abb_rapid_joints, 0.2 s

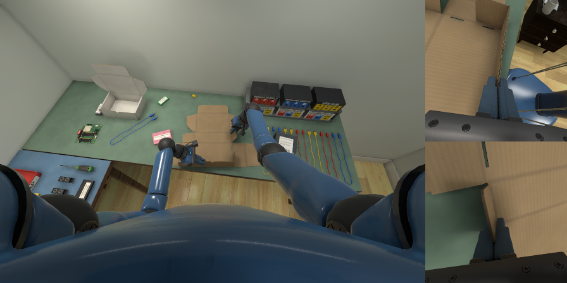R joints -2 34 41 20 -74 -4, 618 -125 33, 2 33 -94, -2 94 33, 6. L joints -2 -3 92 42 -92 95, 403 55 70, -7 -67 -74, -99 -1 10, 6. Torso joints 774. Base. Head 0 62. Camera 94 0 880, 47 0 -88, 0 -100 0
T_ROB_R: MoveAbsJ [-1.7,34.2,41.4,20.3,-74.5,-4.4], vmax, fine, tool0;
T_ROB_R: g_MoveTo 6.1;
T_ROB_L: MoveAbsJ [-1.8,-2.5,92.2,42.4,-92.3,95.5], vmax, fine, tool0;
T_ROB_L: g_MoveTo 6.1;
Set_torso [773.5];
Set_base [0.0,0.0,0.0];
Set_head [0.0,61.9];

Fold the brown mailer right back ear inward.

T_ROB_R: MoveAbsJ [-1.7,34.1,41.1,20.8,-74.3,-4.5], vmax, fine, tool0;
T_ROB_R: g_MoveTo 40.1;
T_ROB_L: MoveAbsJ [-2.0,-2.1,91.5,42.7,-92.3,95.1], vmax, fine, tool0;
T_ROB_L: g_MoveTo 0.4;
Set_base [-0.1,0.0,0.0];
